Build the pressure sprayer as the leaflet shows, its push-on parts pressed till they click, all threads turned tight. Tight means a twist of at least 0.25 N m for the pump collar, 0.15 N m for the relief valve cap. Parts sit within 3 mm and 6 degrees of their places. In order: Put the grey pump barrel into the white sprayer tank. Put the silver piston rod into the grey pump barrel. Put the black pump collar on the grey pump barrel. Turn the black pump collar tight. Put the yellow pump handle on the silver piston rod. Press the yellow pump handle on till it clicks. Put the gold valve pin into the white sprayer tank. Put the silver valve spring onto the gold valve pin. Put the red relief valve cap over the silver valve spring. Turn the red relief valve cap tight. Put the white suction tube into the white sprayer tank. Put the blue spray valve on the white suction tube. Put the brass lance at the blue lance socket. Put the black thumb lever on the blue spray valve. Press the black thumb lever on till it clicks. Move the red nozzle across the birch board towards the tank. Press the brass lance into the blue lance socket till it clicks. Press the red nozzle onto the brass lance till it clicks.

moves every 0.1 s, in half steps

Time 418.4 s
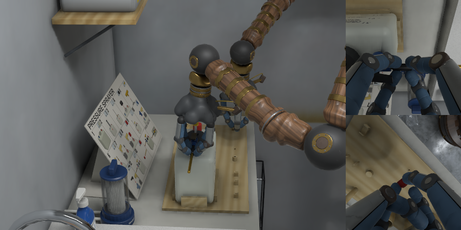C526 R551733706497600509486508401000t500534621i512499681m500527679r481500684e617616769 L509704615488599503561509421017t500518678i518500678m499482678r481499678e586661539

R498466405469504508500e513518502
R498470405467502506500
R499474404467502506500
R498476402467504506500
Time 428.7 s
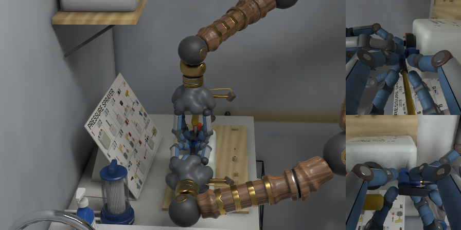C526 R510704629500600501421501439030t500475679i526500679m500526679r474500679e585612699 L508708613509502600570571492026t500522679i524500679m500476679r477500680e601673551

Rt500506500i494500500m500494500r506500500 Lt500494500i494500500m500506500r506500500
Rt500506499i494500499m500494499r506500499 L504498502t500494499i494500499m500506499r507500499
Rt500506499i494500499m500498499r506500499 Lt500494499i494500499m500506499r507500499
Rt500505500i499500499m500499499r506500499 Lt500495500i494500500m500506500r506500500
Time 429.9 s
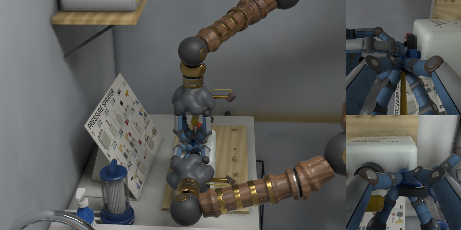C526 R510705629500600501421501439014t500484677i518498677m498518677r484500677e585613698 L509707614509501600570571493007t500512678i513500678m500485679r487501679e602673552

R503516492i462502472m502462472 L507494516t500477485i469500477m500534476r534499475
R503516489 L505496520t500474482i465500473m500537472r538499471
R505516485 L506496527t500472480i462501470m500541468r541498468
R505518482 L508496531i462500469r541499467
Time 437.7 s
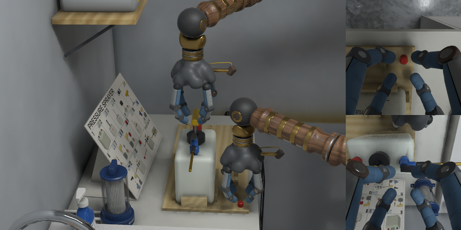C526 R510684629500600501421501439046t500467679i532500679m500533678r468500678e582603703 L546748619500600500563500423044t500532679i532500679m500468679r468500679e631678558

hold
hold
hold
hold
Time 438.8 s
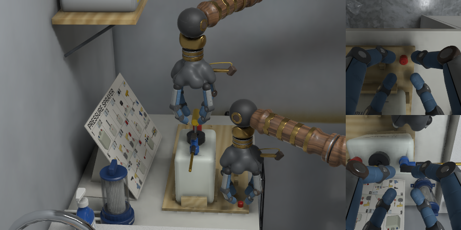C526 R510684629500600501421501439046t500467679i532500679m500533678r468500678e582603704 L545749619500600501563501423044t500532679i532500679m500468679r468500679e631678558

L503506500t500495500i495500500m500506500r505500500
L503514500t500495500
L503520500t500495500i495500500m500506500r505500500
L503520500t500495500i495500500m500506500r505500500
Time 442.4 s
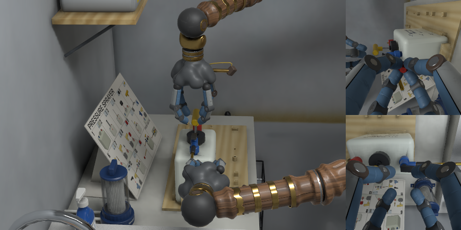C526 R510684629500600501421501439046t500467679i532500679m500533678r468500678e582604704 L517707586512523596569567475010t500514678i515500678m500485679r485499678e609667537

L456500457530498496500i453499457m501551453r547502457e405454467
L457502464524498496500
L465502481518498499500
L476502501513498499500
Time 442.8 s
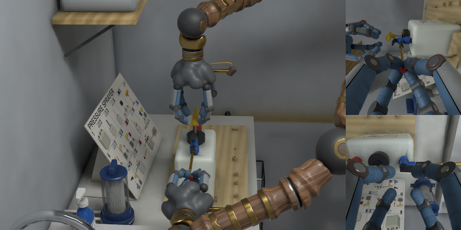C526 R510684629500600501421501439046t500467679i532500679m500533678r468500678e583604704 L506707578512503599571570489010t500514678i515500678m500485679r485500678e590659533

L491500517506500500500
L502498523501500501500
L508498517
hold
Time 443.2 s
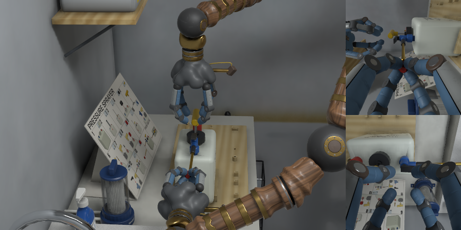C526 R510684629500600501421501439046t500467679i532500679m500533678r468500678e583604704 L505707581512500599571570492010t500514678i515500678m500485679r485500678e587659535

hold
hold
hold
hold
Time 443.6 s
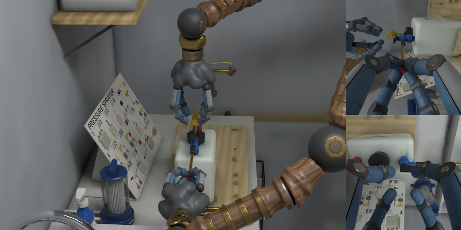C526 R510684629500600501421501439046t500467679i532500679m500533678r468500678e583604704 L505707581512500599571570492010t500514678i515500678m500485679r485500678e587659535

hold
hold
hold
R504512502
R503528500
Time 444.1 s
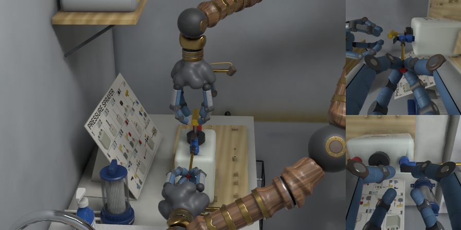C526 R510685629500600501421501439046t500467679i532500679m500533678r468500678e583604704 L505707581512500599571570491010t500514678i515500678m500485679r485500678e588659535

R504546499497498500500
R506556500
R506558503
R504552502497500503500
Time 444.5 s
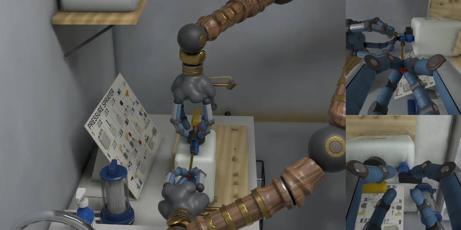C526 R510697629501600500422501438046t500467679i532500679m500533678r468500678e585610701 L505707581512500599571570491010t500514678i515500678m500485679r485500678e588659535

R504542502e505514487
R504528502499498501500
R503512500
hold
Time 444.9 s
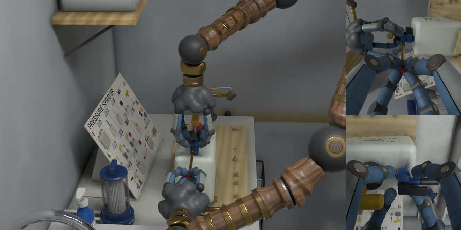C526 R510704629500600499422499437046t500467679i532500679m500533678r468500678e585613701 L505707581512500599571570491010t500514678i515500678m500485679r485500678e588659535

hold
Rt500502500i497500500m500498500r502500500 Lt500466474i453498457r547502457
R504498502500502500500t500504500i495500500m500496500r504500500
Rt500504500
Rt500504500i495500500m500496500r504500500
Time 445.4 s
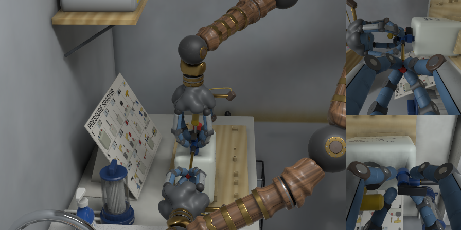C526 R510704629500600499421499438040t500471679i529500679m500530679r471500678e585613701 L505707581512500599571570491010t500514678i515499678m500485679r485500678e588659535

Rt500504500i495500500m500496500r504500500
Rt500504500i495500500m500496500r504500500
Rt500504500i495500500m500496500r504500500
Rt500504500i495500500m500495500r504500500
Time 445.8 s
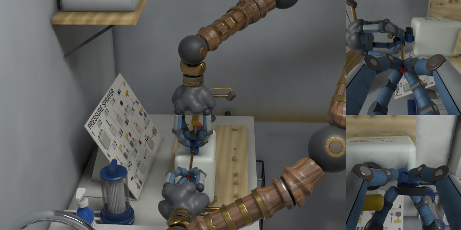C526 R510704629500600499421499438031t500475679i524500679m500526679r475500678e585613701 L505707581512500599571570491010t500514678i515499678m500485679r485500678e588659535

Rt500504500i494500499m500495500r504500500
Rt500504500i500500499m500495500r504500500
R501502501t500504500m500498500r504500500
R503504503t500504500m500500499r505500500
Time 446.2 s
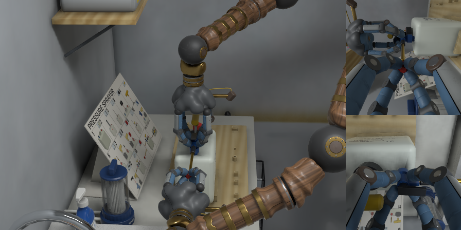C526 R510704629500600499422499438022t500480679i523499679m500522679r479500679e585613700 L505707581512500599571570491010t500514678i515499678m500485679r485500678e588659535

R504506502t500499500m500501500r505500500
R503508500t500501499i498501499m500497499r501500499
R504508499t500511494i483501491m500482491r515500491
R504506499t500522487i469501481m500468480r529500480
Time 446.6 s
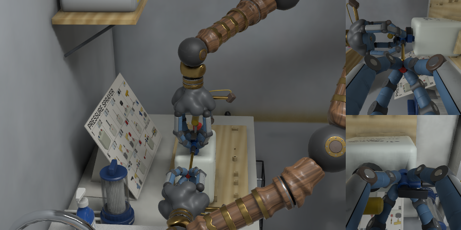C526 R510706629500600499422499438019t500481678i522499678m499520678r482500678e586614700 L505707581512500599571570491010t500514678i515499678m500485679r485500678e587659535

Rt500528481i461501472m501461471r539500470
Ri464503474r537499471
Rt500525483i465503475r536499472
hold
Rm503463473 L506498503
L508498506503496500500
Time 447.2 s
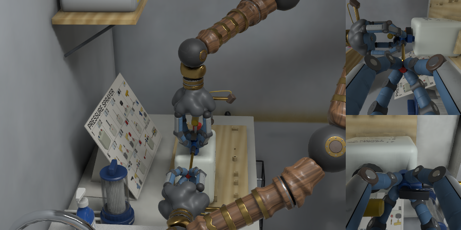C526 R510706629500600499422499438014t500484677i518498676m498518677r484500677e586614700 L505707582512500599571570491010t500514678i515499678m500485679r485500678e588659535

L512498510504494499500
L510498510
Ri465504475r535498473 L507498507
L504498504
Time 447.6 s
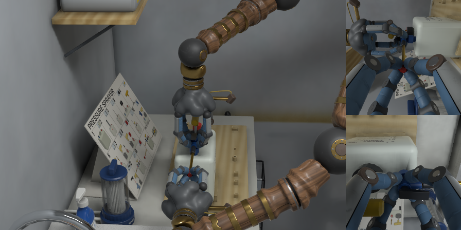C526 R510706629500600499422499438014t500484677i518498676m498518677r484500677e586614699 L506707583509498600572569495010t500514678i515499678m500485679r485500678e591661536

L504498504t500466475i453499457m501551452
L503498506501500501500
L504496507
R503502497t499525483i465505475 L504496510
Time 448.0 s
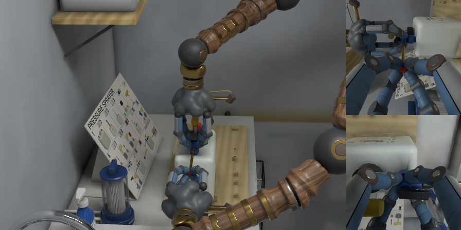C526 R510706629500600499422500438014t500484677i518498676m498518677r484500677e586614700 L506707584509498600571570495010t500514678i515500678m500485679r485500678e591662537

R503502492 L507498516
R503504489 L507498521
R502504484 L506498527
R503506480i465503474m502464472r536500472 L505498531
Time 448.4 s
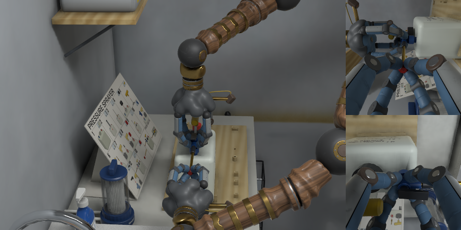C526 R510706629500600499421500438014t500483677i518497676m498517677r484499677e586614698 L506707585508498600571570495010t500514678i515500678m499485679r485500678e592663537

R503508477 L506498536t500465472i453500457m501550454r547500457
L508500534
L506500527
R506506483 L504500518
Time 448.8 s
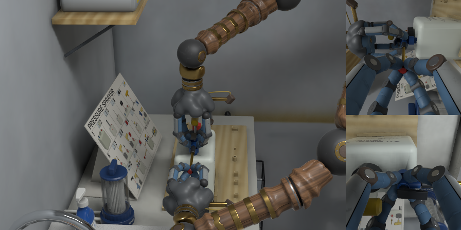C526 R510706629501600500421501438014t500482678i518495676m498516676r484498677e586613697 L506707587508498600571570495010t500514678i515500677m499485679r485499678e593663538

R506504489 L504500510
R507502493 L504498504
R507502496 L506498500
R506500497 L506498500
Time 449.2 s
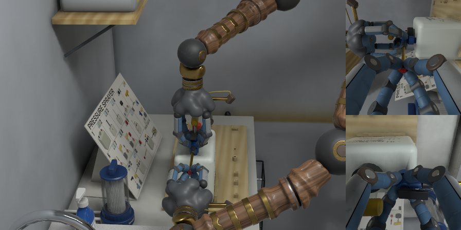C526 R510706629500600499422500438014t500483677i518496676m498517676r484499677e586614698 L506708586509498600572570495010t500514678i515500678m500485679r485499678e592663537

L504496502
hold
hold
R506500500499498501500
L507496502500498500500
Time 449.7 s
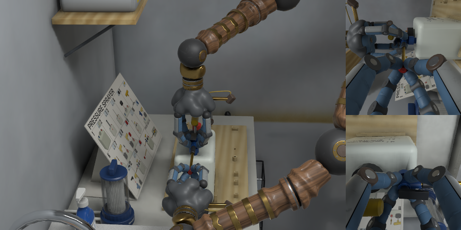C526 R510706629500600499422500437014t500483677i518497676m498517677r484500677e586614699 L506707586509498600571570495010t500514678i515500678m500485679r485499678e592663537

R506502500499498501500 L508496500
R506506500497498500500 L508496500500498500500
R504510499
R504516499
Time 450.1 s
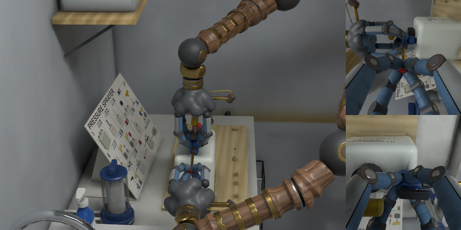C526 R510706629500600498423499437014t500483677i518497676m498517677r484500677e586614700 L507707586507498600572570496010t500514678i515500678m500485679r485499678e595664538

hold
hold
R506510500
R506504500
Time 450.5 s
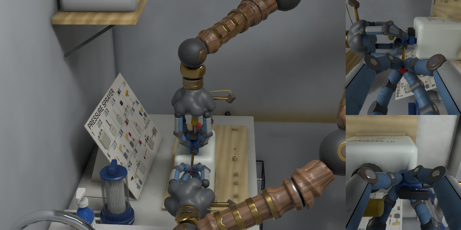C526 R510706629500600498423499436014t500484677i518497676m498517677r484500676e586614699 L507707586507498600572570496010t500514678i515500678m500485679r485499678e594664538

R504502499 L503498500
R504498499 L503498497
R506494500 L504496499
R506490500 L504496502
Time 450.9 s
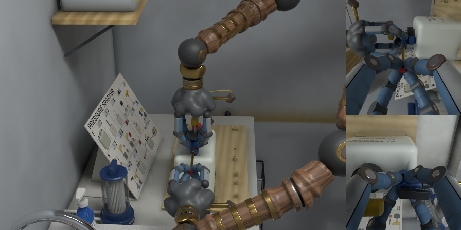C526 R510706629500600498423499436014t500484677i518497676m498517677r484500677e586614700 L507707586507498600572570496010t500514678i515500678m500485679r485499678e594664538

hold
hold
hold
R503490500t500520488i472502482m502471481r528500481
R503490500t500507497i490501495m501489495r510500495
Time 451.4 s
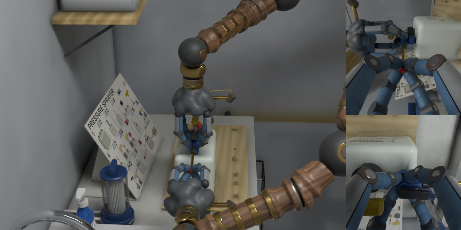C526 R510706629500600498423499437014t500483677i518497677m498517677r484500677e586614700 L507707586507498600572570496010t500514678i515500678m500485679r485499678e595664538

R503488500t500499500i501500500m500501500r499500500
hold
R504490499t500499499i501500499m500501499r499500499
R506490500t500499499i501501499m500501499r499500499
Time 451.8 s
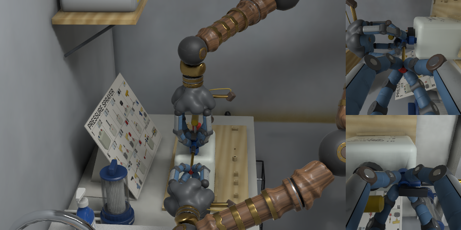C526 R510705629500600498423499437019t500481678i521496677m498520678r481500678e586614701 L507707586507498600572570496010t500514678i515500678m500485679r485499678e595664538

R504490502t500494499i506501500m501506500r494500499
R504488502t500487500i512502501m502512501r487500500
R504478502t500488501i510502502r486500501
R504464502t500493501i507502502r491500502e492478500
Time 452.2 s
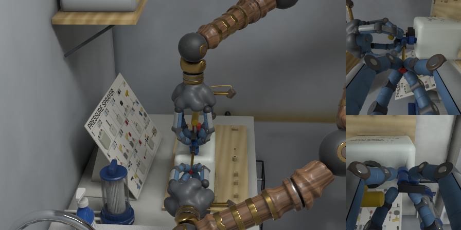C526 R510701628500600498423499436040t500469678i529498678m499529678r471500677e585613701 L507707586507498600572570496010t500514678i515500678m500485679r485499678e595664538

R503444503t500498501m501504501
R504430502
R504426502i501501500 Lt500465473m500550455
R504432502
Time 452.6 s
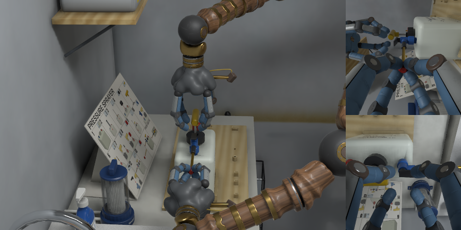C526 R510688629500600498423498437045t500467679i532499679m500532679r467500679e584607705 L507707586507498600572570496010t500514678i515500678m500485679r485499678e595664538

R503444500e490470496
R504460502e492474494
R504478502
hold
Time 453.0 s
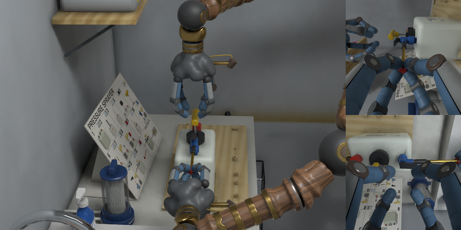C526 R510679629500600498423499437045t500467679i533500679m500532679r467500679e582602707 L507707586507498600572570496010t500514678i515500678m500485679r485499678e594664538

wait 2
L504498499t500473481i462500470m500541468r538501470
Lt500490495i485500492m500516492r515500492
L504496499t500501500i501500500m500499500r499500500
Lt500501500
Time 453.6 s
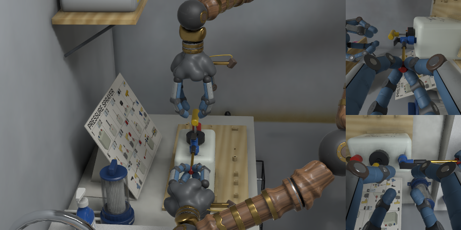C526 R510679629500600498423499437045t500467679i533500679m500532679r467500679e582602707 L507707586507498600572570496014t500516679i517500679m500483680r483499679e594663538

Lt500501499i501500499m500499499r499500499
Lt500501499i501500499m500499499r499500499
L503498497t500505499i505500499m500494499r495500499
L503498492t500513500i513500500m500487499r488500500
L502496484t500514501i513500501m500486500r486501501
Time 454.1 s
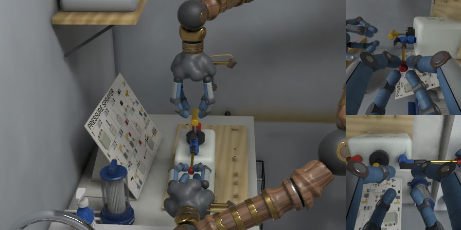C526 R510679629500600498423499437045t500467679i533500679m500532679r467500679e582602707 L507707585507498600572570496025t500522678i522500678m500478678r478499678e594663537

L501496475t500509501m500490500r490501501
L501496460499500501500
L501498452m500499500
L500498450
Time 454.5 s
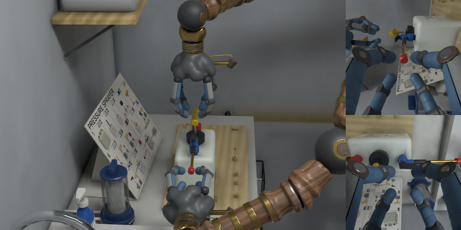C526 R510679629500600498423499437045t500467679i533500679m500532679r467500679e582602707 L506707578507498600571570496044t500531679i531500679m500468678r469500679e591660534

L500496453
L501496463
L502498473
L503498486
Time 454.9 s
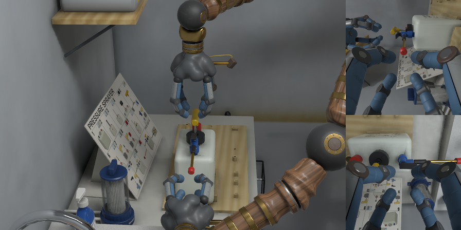C526 R510679629500600498423499437045t500467679i533500679m500532679r467500679e582602707 L505707568507498600571570496044t500531679i531500679m500468679r468500679e585655532

hold
hold
hold
hold
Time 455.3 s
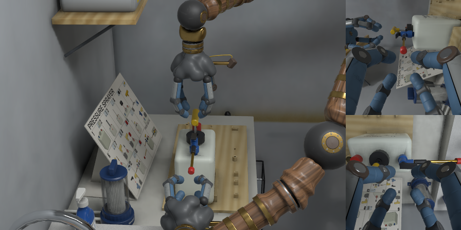C526 R510679629500600498423499437045t500467679i533500679m500532679r467500679e582602707 L505707568507498600571570496044t500531679i531500679m500468679r468500679e584655532

hold
hold
hold
hold
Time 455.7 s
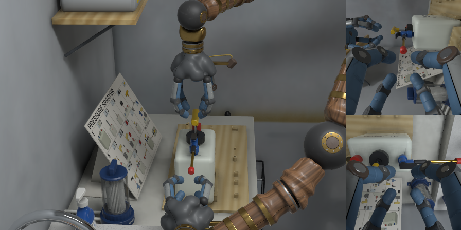C526 R510679629500600498423499437045t500467679i533500679m500532679r467500679e582602707 L505707568507498600571570496044t500531679i531500679m500468679r468500679e584655532

done
